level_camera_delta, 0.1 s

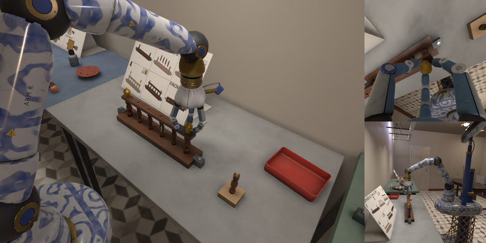R 36 471 549, 0 100 -1, -21 -1 -98, 34, tips 0 -25 146, 22 12 147, -21 13 147. Base. Camera 616, 2 64 77, 100 -3 0

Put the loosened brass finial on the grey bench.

R500500499500557500495t500503501i496498500m504497500
